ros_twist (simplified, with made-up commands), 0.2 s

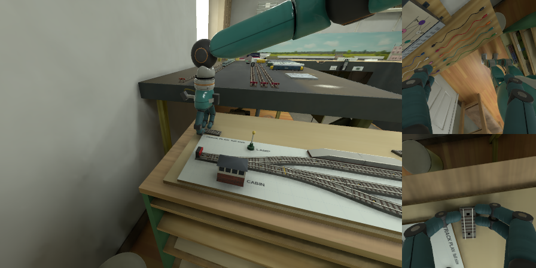R 494 -379 13, 1 -3 -100, 43 -90 4, 21, tips 0 -21 129, 12 17 130, -12 17 130. L 272 377 342, 0 0 -100, -9 -100 0, 126, tips 0 75 145, 12 -74 147, -12 -74 147. Base. Head -43 30. Camera 174 -62 255, 64 -59 -49, -68 -73 0

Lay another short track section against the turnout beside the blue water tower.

right_twist: {linear: {x: -0.006, y: -0.002, z: 0.062}, angular: {x: 0.00, y: 0.00, z: 0.02}}
right_gripper: {position: 0.006}
right_thumb: {thumb_x: 0.000, thumb_y: 0.007, thumb_z: -0.001}
right_index: {index_x: 0.000, index_y: -0.008, index_z: -0.003}
right_middle: {middle_x: 0.000, middle_y: -0.013, middle_z: -0.001}
left_twist: {linear: {x: 0.000, y: 0.000, z: 0.000}, angular: {x: 0.00, y: 0.00, z: 0.00}}
left_gripper: {position: 0.126}
left_thumb: {thumb_x: 0.000, thumb_y: 0.000, thumb_z: 0.000}
left_index: {index_x: 0.000, index_y: 0.000, index_z: 0.000}
left_middle: {middle_x: 0.000, middle_y: 0.000, middle_z: 0.000}
cmd_vel: {linear: {x: 0.000, y: 0.000}, angular: {z: 0.00}}
head: {pan: 0.00, tilt: 0.00}
